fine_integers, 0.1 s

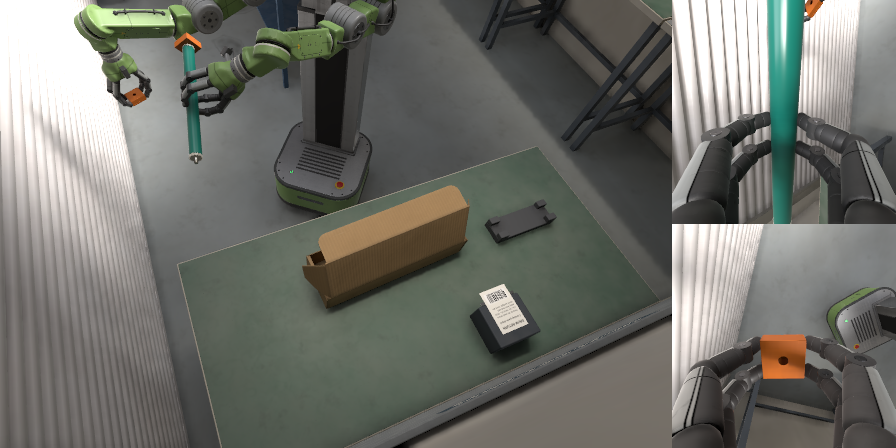R 489 -498 955, -1 4 -100, -87 50 3, 43, tips 19 -30 146, 18 29 146, -18 28 146, -18 -30 146. L 638 -155 1182, 34 -76 -55, -33 45 -83, 22, tips 19 19 145, 18 -20 145, -18 -19 145, -18 19 145. Base. Camera 1264 370 1936, -47 -10 -88, -29 96 4
48896,-49804,95490,-15666,27032,620,4254,1863,-2961,14623,1842,2893,14627,-1842,2847,14589,-1842,-3001,14640,63840,-15546,118187,-7011,25511,-14052,2246,1851,1872,14484,1842,-1975,14533,-1842,-1938,14533,-1842,1913,14491,0,0,0

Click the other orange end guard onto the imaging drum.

48781,-49807,95591,-15670,27034,626,2799,1863,-1716,14274,1842,981,14089,-1842,908,14035,-1842,-935,14061,63686,-15549,118338,-7026,25524,-14056,781,1851,-1539,12482,1842,3008,10745,-1842,3048,10742,-1842,-2894,11188,1033,-292,258
